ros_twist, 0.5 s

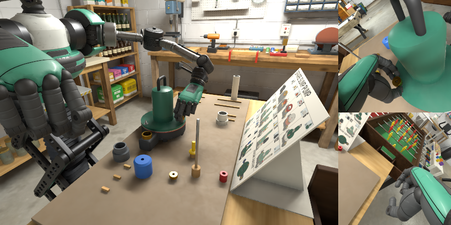R 535 -358 1125, 0 1 -100, 100 7 0, 14, tips 18 26 107, 17 68 108, 7 43 74, -10 41 66, -22 39 60. L 515 139 912, -16 -6 -99, 8 99 -7, 23, tips 16 -26 124, 24 -65 125, 6 -64 125, -9 -40 63, -22 -39 57. Base. Camera 753 -484 1254, -38 82 -43, 91 41 -3

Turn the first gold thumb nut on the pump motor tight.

right_twist: {linear: {x: 0.000, y: 0.000, z: 0.000}, angular: {x: 0.00, y: 0.00, z: 0.00}}
right_gripper: {position: 0.014}
right_thumb: {thumb_x: 0.000, thumb_y: 0.000, thumb_z: 0.000}
right_index: {index_x: 0.000, index_y: 0.000, index_z: 0.000}
right_middle: {middle_x: 0.000, middle_y: 0.000, middle_z: 0.000}
right_ring: {ring_x: 0.000, ring_y: 0.000, ring_z: 0.000}
right_little: {little_x: 0.000, little_y: 0.000, little_z: 0.000}
left_twist: {linear: {x: 0.000, y: 0.000, z: 0.001}, angular: {x: -0.01, y: 0.00, z: 0.44}}
left_gripper: {position: 0.002}
left_thumb: {thumb_x: 0.003, thumb_y: -0.042, thumb_z: -0.013}
left_index: {index_x: -0.004, index_y: 0.020, index_z: -0.007}
left_middle: {middle_x: -0.001, middle_y: 0.019, middle_z: -0.009}
left_ring: {ring_x: -0.001, ring_y: -0.001, ring_z: -0.003}
left_little: {little_x: 0.000, little_y: 0.000, little_z: -0.002}
cmd_vel: {linear: {x: 0.000, y: 0.000}, angular: {z: 0.000}}
